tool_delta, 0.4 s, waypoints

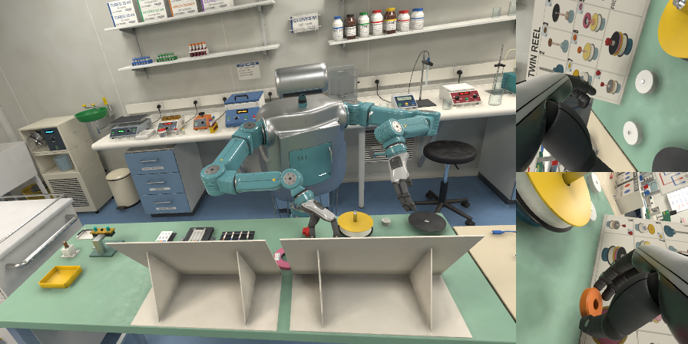R 115 647 754, -14 90 -40, 88 -7 -46, 36, tips 15 19 124, 21 72 126, 4 68 125. L 408 562 825, 43 88 -20, 42 0 91, 96, tips 15 27 115, 21 -120 115, 4 -120 117. Base. Camera 715, -6 44 90, 99 14 0

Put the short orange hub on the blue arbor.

R499501497500500500485t500508499i500493499m500497500 L500500500t500499500i500500500m500500500 B500500500
